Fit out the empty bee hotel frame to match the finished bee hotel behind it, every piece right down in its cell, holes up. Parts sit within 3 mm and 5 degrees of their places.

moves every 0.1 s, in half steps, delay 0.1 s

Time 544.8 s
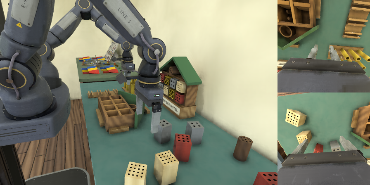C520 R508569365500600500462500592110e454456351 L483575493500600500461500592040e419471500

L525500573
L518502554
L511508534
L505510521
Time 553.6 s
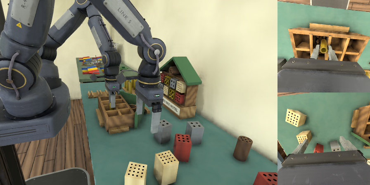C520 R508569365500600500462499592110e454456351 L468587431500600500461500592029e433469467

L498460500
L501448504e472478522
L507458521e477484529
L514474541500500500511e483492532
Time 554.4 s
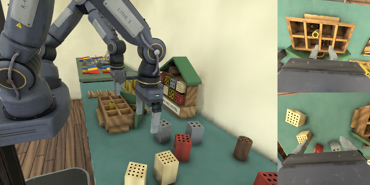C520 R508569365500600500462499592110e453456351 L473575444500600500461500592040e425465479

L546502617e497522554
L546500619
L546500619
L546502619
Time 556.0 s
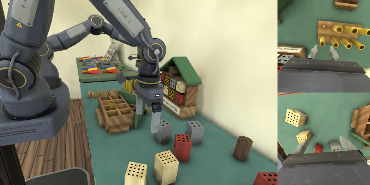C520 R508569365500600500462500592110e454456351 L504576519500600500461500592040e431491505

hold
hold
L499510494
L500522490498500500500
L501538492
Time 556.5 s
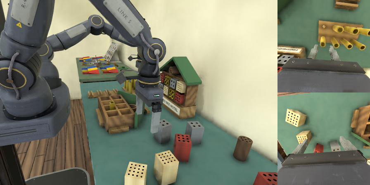C520 R508569365500600500462500592110e454456351 L504578518500600500461500592040e432491505

L498546498
L498540500
L498528500500500500476
L498514502
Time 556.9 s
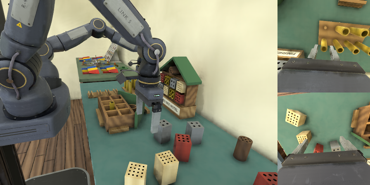C520 R508569365500600500462500592110e454456351 L504586517500600499461501592040e434495506

L498506502
L498502500
hold
hold
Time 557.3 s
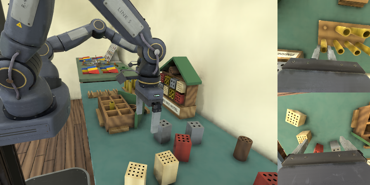C520 R508569365500600500462500592110e454456351 L504587517500600499461500592023e434496506

L498498500
L498488500
L498476500500500500490e491492505
L498452498
L496432497
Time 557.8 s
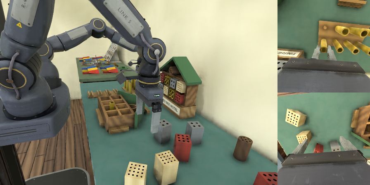C520 R508569365500600500462500592110e454456351 L504585517500600500461500592023e433495506

L493418483
L485420467
L475432441
L467450418
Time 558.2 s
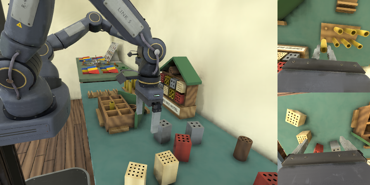C520 R508569365500600500462500592110e454456351 L503568514500600500461500592023e429485504

L458472398
L452488385
L447498378
L449500378
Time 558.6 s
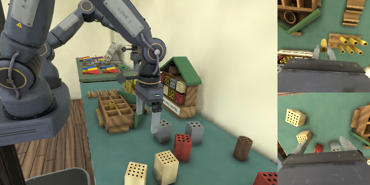C520 R508569365500600500462500592110e454456351 L494561493500600500461500592023e422472498

L451500379e485468467
L450500381e489474466
L447502378e495476459
L448500380e497478455
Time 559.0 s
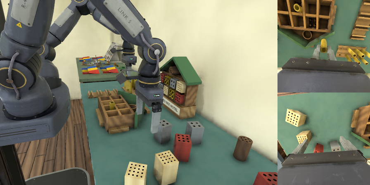C520 R508569365500600500462500592110e454456351 L483561466500600500461500592023e419464490

L449500378e502480452
L450500383e506486450
L454502393
L461502413
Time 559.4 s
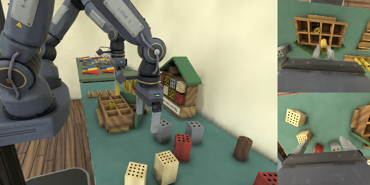C520 R508569365500600500462500592110e454456351 L472561440500600500461500592023e419460479

L472506435
L481514454
L488530474
L492542485
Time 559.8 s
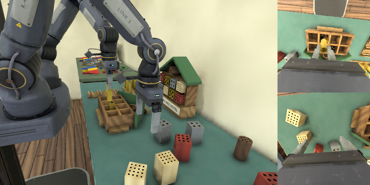C520 R508569365500600500462500592110e454456351 L466562425500600500461500592023e420459471

L495538493
L498526500
L498514502
hold
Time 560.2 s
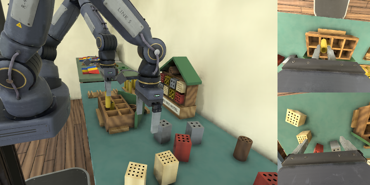C520 R508569365500600500462500592110e454456351 L465569422500600500461500592023e424462468

hold
hold
L500502500
L500506500
L498510500
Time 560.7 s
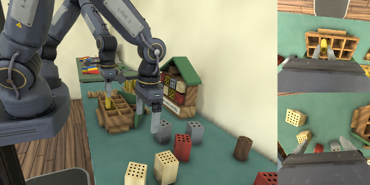C520 R508569365500600500462499592110e454456351 L465570422500600499461500592023e424462468

L498512500
L498512500
L498512500
L498512500
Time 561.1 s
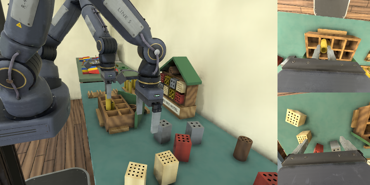C520 R508569365500600500462499592110e454456351 L465572422500600499461500592023e426463467

hold
L498504502
hold
hold
L498510500
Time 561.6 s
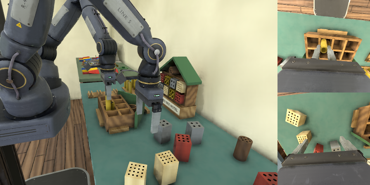C520 R508569365500600500462499592110e454456351 L465574422500600499461500592023e426463467

L498522500
L498538498
L498552498
L496550497500502498500
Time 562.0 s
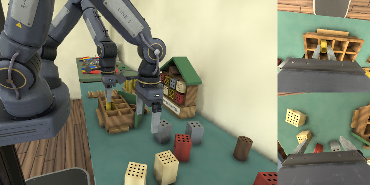C520 R508569365500600500462500592110e454456351 L465578422500600500461500592023e429465465

L496540499
L498524500
L500510500500500500514
L500504500500500500506
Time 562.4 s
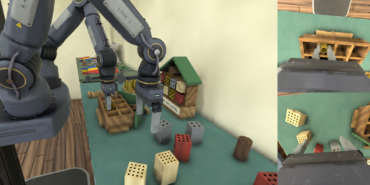C520 R508569365500600500462500592110e454456351 L464587422500600500462500592023e433469462

hold
hold
hold
hold
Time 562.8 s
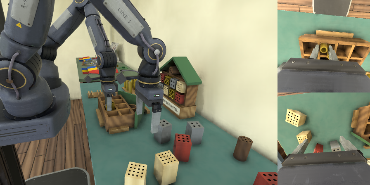C520 R508569365500600500462499592110e454456351 L465587422500600500462500592029e433469462

L498498500
L496490499e496498512
L496480499e492492515
L498462502
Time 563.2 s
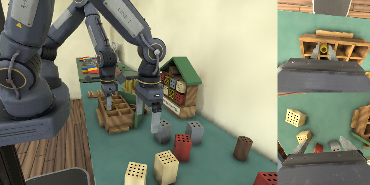C520 R508569365500600500462499592110e454456351 L465586422500600500462500593029e433469463

L499448504
L503456521500504500500
L506472537500508500511
L510488562500514500500
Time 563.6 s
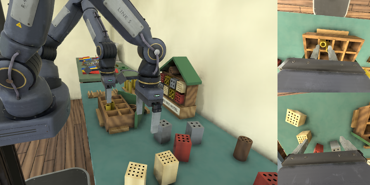C520 R508569365500600500462499592110e454456351 L465576424500600500463500593029e428464467

L517498586500518500500
L522502605500522500500
L524500617500526500500
L523500623500528500500
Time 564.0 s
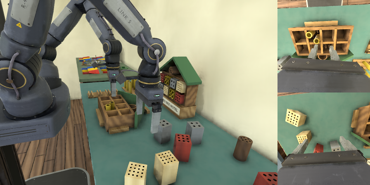C520 R508569365500600500462499592110e454456351 L469575441500600499476501597040e424464480

L523502621502528500500
L525502624502528498500
L523502619500526498500
L523502621500526500500e480528560
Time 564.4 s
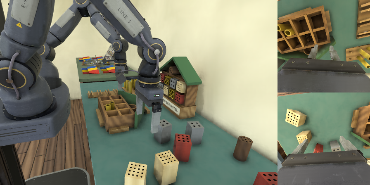C520 R508569365500600500462499592110e454456351 L475575468500600500497500600040e419467495

L523502619502526500500e485530554
L525500622502528500500e488530549
L523500619502528498500e491532543
L522502613500526498500
